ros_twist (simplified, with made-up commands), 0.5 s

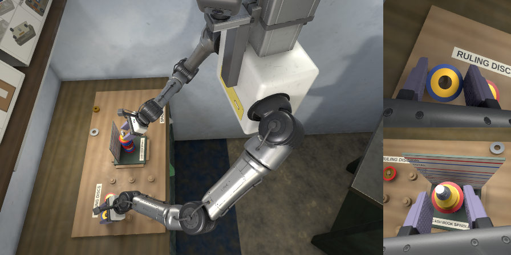R 504 -129 1040, 77 1 -64, 1 -100 0, 46. L 676 166 922, 77 -5 -64, -7 -100 0, 53. Base. Camera 391 515 2068, -15 -49 -86, -95 30 -1

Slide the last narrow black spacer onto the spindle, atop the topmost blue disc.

right_twist: {linear: {x: -0.075, y: -0.118, z: -0.052}, angular: {x: 0.00, y: 0.00, z: -0.25}}
right_gripper: {position: 0.050}
left_twist: {linear: {x: -0.113, y: -0.142, z: 0.125}, angular: {x: 0.00, y: 0.00, z: -0.02}}
left_gripper: {position: 0.046}
cmd_vel: {linear: {x: 0.000, y: 0.000}, angular: {z: 0.000}}
